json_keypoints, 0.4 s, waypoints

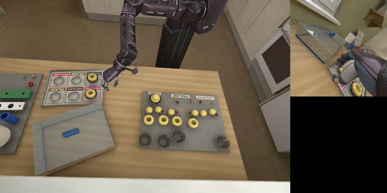R 209 -703 120, 9 -15 -99, 6 -99 15, 29, tips 12 19 104, 20 60 106, 5 60 105, -8 34 55, -18 33 49. Base. Camera 628 -788 770, -39 29 -87, 48 87 7
{"arm": {"points": [198.7, -685.1, 238.6, 208.0, -678.8, 116.7, 210.7, -726.8, 124.1], "thumb": [12.4, 18.7, 104.0], "index": [20.3, 60.1, 105.6], "middle": [5.3, 59.7, 105.3], "ring": [-7.9, 33.8, 55.1], "little": [-17.6, 32.9, 49.2]}, "base": [0.0, 0.0, 0.000]}

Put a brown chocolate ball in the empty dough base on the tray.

{"arm": {"points": [283.3, -566.7, 239.0, 282.3, -553.6, 117.2, 300.9, -598.2, 122.0], "thumb": [12.3, 18.6, 103.9], "index": [20.3, 60.0, 105.6], "middle": [5.3, 59.9, 105.3], "ring": [-8.0, 33.9, 55.3], "little": [-17.9, 32.9, 50.0]}, "base": [-0.1, -0.1, 0.000]}
